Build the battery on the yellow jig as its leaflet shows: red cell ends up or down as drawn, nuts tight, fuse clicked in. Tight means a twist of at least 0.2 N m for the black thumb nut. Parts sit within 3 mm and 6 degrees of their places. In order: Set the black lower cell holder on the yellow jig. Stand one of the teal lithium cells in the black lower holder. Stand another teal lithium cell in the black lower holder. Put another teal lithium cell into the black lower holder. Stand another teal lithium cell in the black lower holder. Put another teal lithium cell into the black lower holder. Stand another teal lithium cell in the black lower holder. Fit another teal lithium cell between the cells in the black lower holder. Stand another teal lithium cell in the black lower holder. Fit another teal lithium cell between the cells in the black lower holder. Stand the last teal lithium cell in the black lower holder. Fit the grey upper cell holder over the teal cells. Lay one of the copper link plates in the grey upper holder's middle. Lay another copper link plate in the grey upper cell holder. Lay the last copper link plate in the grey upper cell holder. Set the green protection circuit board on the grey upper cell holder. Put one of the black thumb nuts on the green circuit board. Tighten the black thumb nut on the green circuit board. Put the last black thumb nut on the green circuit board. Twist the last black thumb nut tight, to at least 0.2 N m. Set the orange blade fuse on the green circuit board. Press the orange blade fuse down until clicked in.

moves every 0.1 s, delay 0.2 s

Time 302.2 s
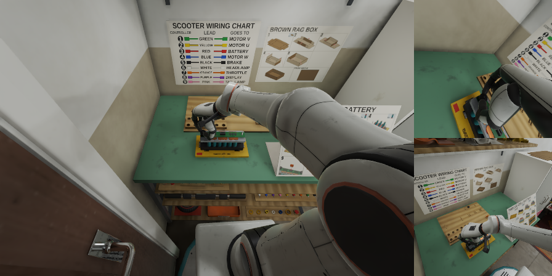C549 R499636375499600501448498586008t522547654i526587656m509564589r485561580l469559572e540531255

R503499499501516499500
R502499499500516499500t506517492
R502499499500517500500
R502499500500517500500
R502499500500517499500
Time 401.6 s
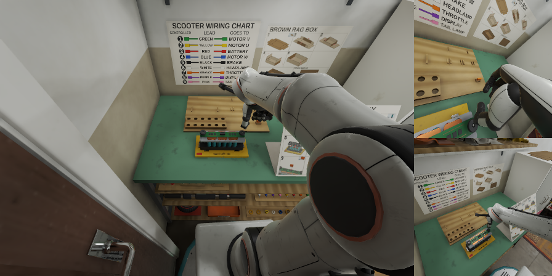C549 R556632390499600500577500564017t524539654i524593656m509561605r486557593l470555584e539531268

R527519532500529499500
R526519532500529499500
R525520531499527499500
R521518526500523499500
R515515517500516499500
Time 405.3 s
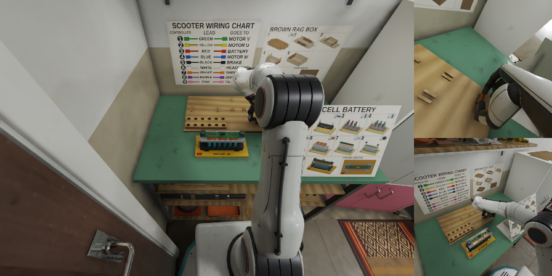C549 R574652412500600499600500500007t525545654i525585656m509562596r486557585l470557577e539547311

R492483493500485500500m500501496r500501497l500501497
R488485490500479500500
R485487488500475501500t500507497m500502498r499502499l500501499
R483489487500472501500
R483489487500471501500
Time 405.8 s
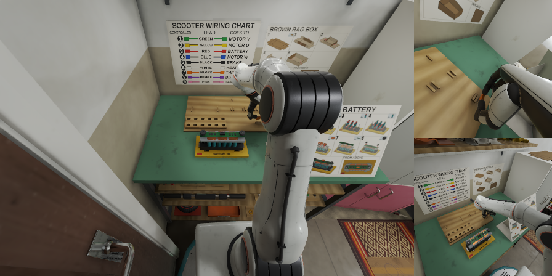C549 R569644409500600500597500526007t525545654i525585656m509563590r486558581l469559573e539539298

R483490487501472501500r500502499
R483490487501472501500
R483490487500472501500
R484489487500472501500
R484489487501473501500
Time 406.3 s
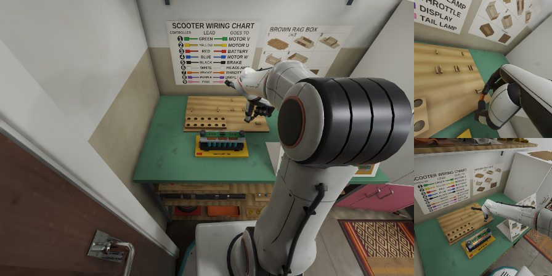C549 R560639403501600499569500572008t525545654i525585656m509564589r486561580l469559572e539533279

R484490488501474502500
R485491489500475502500
R487492490500477502500
R487492490500478502500
R487493490500479502500
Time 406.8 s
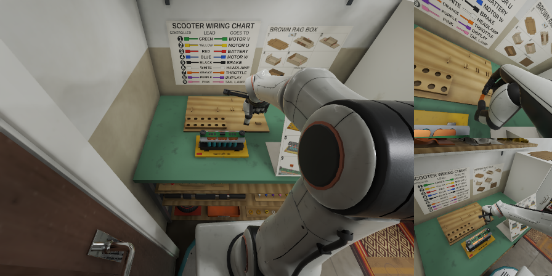C549 R551634397501600500527500596008t525545654i525585656m509564589r486561580l469559572e539531267

R487493491500479502500
R487494491500479502500
R486495491500478502500
R485495490500476502500
R484495489499474502500
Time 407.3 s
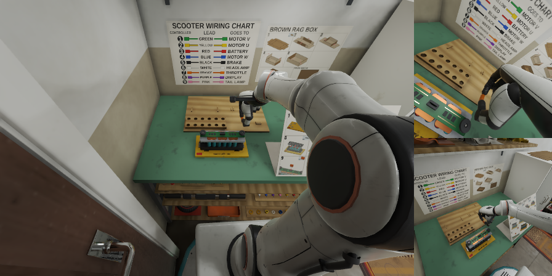C549 R544631392501600500488500599008t525545654i525585656m509564589r486561580l469559572e539531263

R483496488499473502500
R483496488499472502500
R483496488500472502500
R483496488499472502500
R483496488499471501500
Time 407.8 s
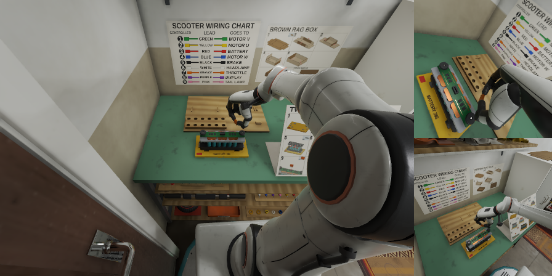C549 R535629386501600500442501581008t525545654i525585656m509564589r486561580l469559572e540531266

R483496488499472501500
R483496488498472502500
R483497488498472502500
R483498488498472501500
R484500488498474501500
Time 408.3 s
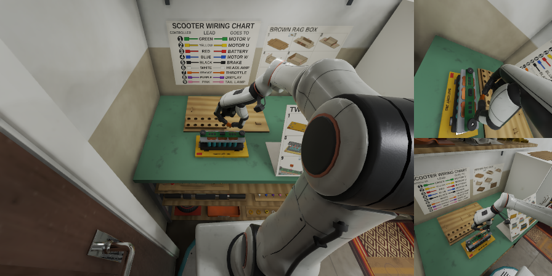C549 R526627379501600501409501540008t525545654i525585656m509564589r486561580l469559572e541532274

R487502490498478501500
R491503494498485501500
R495503496498492501500
R498502498499497501500
hold
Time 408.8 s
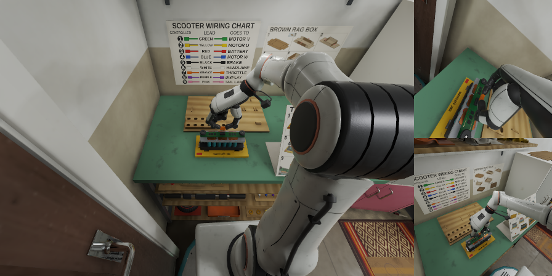C549 R519628375501600500400501502008t525545654i525585656m509564589r486561580l469559572e541534281

hold
hold
R502500499
R503501500502500500500
R504503500503500499500
R504503500503500499500
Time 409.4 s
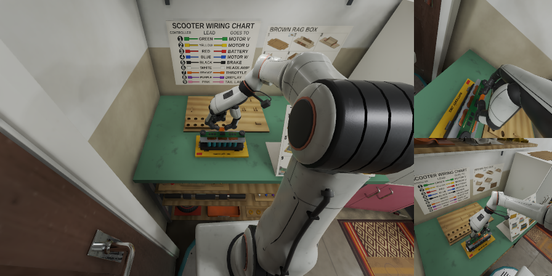C549 R519629374500600500400500501008t525545654i525585656m509564589r486561580l469559572e541534281

R503503500
R501504499501500500500
R500504499501500500500
R500504499
R501504499
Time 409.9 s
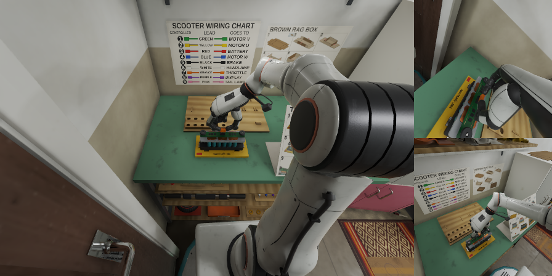C549 R520631375501600504400501501008t525545654i525585656m509564589r486561580l469559572e541533280

hold
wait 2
Rt500503499i500497499
Rt500499500i500499500
Ri500501500
Rt500499500i500502500
